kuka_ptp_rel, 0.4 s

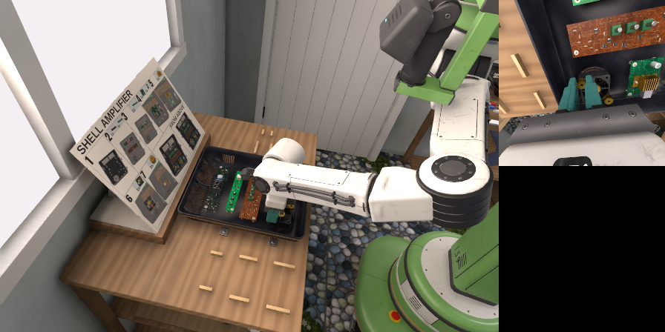R joints -93 89 115 104 -82 -66 156, 629 277 53, 0 0 -100, 20 -98 0, 17. Torso joints 421. Base. Camera 548 789 778, 21 -66 -72, -93 -37 7

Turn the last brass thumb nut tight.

PTP_REL {A1 -0.04, A2 -0.09, A3 -0.08, A4 -0.02, A5 0.06, A6 -0.10, A7 0.03}
GRIP(31.8)
